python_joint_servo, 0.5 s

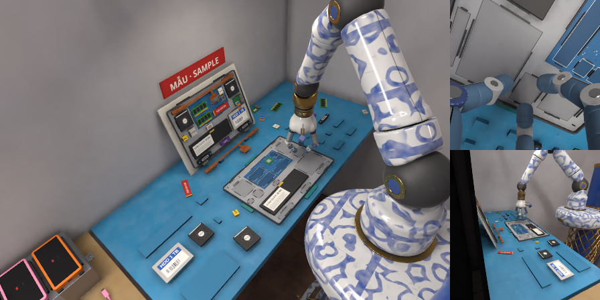R joints 28 39 -5 112 7 29 -37, 423 -223 57, 0 0 -100, 100 0 0, 28, tips 0 -22 146, 19 11 146, -19 11 146. Torso joints 578. Base. Camera 40 474 775, 56 -49 -67, -73 -67 -12
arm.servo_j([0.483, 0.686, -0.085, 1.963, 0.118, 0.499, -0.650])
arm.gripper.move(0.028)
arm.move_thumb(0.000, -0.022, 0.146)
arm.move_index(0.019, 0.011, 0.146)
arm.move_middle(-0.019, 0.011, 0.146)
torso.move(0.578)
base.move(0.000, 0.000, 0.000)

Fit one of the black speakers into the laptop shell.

arm.servo_j([0.677, 0.871, -0.080, 1.561, 0.094, 0.711, -0.797])
arm.gripper.move(0.031)
arm.move_thumb(0.000, -0.024, 0.146)
arm.move_index(0.020, 0.012, 0.147)
arm.move_middle(-0.020, 0.012, 0.147)
